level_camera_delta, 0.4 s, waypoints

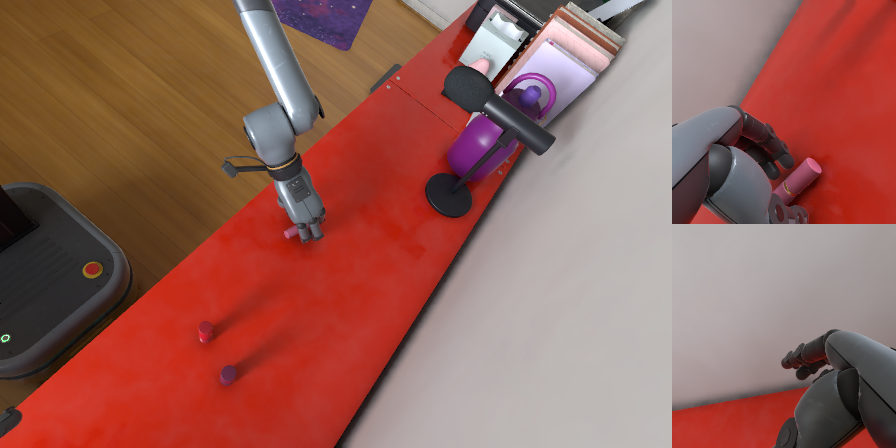R -149 473 -39, 62 65 44, 57 1 -83, 96, tips 17 -13 122, 29 106 124, 6 107 125, -18 107 121. L 122 731 382, 23 97 9, -59 7 81, 36, tips 17 -20 123, 26 -73 125, 6 -73 125, -13 -40 67. Camera 1411, 23 86 46, 96 -26 0

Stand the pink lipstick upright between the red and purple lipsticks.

R500500500 L500503500500500500501t500500500i500500500m500500499r500500500
